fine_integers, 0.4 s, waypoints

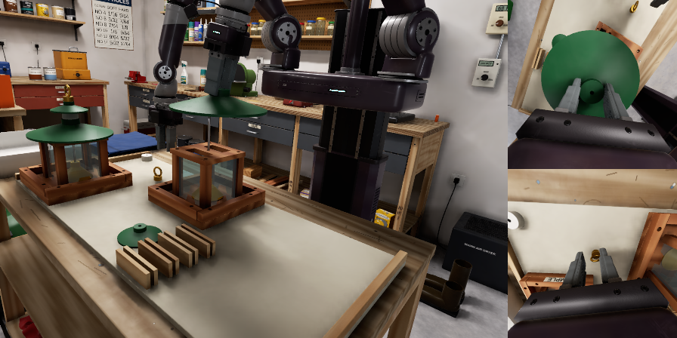R 355 -381 911, 0 0 -100, -22 98 0, 28. L 443 -61 1121, 6 -18 -98, -96 -28 -1, 43. Base. Camera 936 459 1175, -73 -61 -31, -65 76 7
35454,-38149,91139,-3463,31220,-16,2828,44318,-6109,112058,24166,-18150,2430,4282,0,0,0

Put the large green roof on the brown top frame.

35457,-38137,91142,-3464,31214,-37,2828,39618,-14143,112306,23858,-18507,2397,3274,-4,2,2
